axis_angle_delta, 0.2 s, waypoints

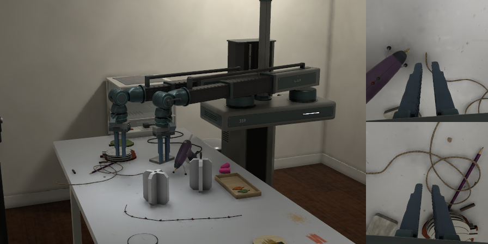R 158 -770 816, 0 0 -100, -59 -80 0, 16. L 290 -627 816, 0 0 -100, 18 -98 0, 16. Camera 2071 -1219 1446, -91 34 -25, 35 93 -1

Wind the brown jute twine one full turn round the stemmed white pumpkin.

right position: 0.0 0.0 0.0; rotation: 0.47 -0.83 0.30 0.3
left position: -0.7 0.3 0.0; rotation: 0.03 0.01 -1.00 2.0
